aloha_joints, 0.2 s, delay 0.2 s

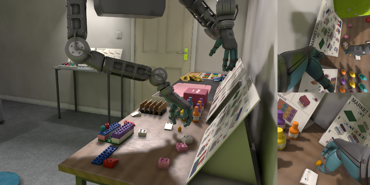R joints 14 9 -76 82 -7 -46 38, 300 135 42, 1 0 -100, 70 71 1, 33, tips 15 23 124, 24 71 126, 7 71 125, -10 40 66. L joints -18 53 3 139 47 -96 36, 302 305 308, -46 0 -89, -89 0 46, 96, tips 15 12 123, 21 -106 124, 4 -106 125, -13 -107 122. Torso joints 563. Base. Camera 1121 -364 390, -91 34 -22, 34 94 2
[-0.321, 0.919, 0.044, 2.420, 0.814, -1.684, 0.622, 1.00, 0.015, 0.012, 0.123, 0.021, -0.106, 0.124, 0.004, -0.106, 0.125, -0.013, -0.107, 0.122, 0.238, 0.151, -1.326, 1.432, -0.127, -0.796, 0.666, 0.35, 0.015, 0.023, 0.124, 0.024, 0.071, 0.126, 0.007, 0.071, 0.125, -0.010, 0.040, 0.066, 0.563, 0.000, 0.000, 0.000]

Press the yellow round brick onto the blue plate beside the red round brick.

[-0.319, 0.920, 0.045, 2.422, 0.816, -1.687, 0.623, 1.00, 0.015, 0.012, 0.123, 0.021, -0.106, 0.124, 0.004, -0.106, 0.125, -0.013, -0.107, 0.122, 0.240, 0.139, -1.343, 1.368, -0.143, -0.743, 0.699, 0.17, 0.015, 0.031, 0.124, 0.024, 0.060, 0.126, 0.007, 0.062, 0.125, -0.010, 0.040, 0.065, 0.562, 0.000, 0.000, 0.000]
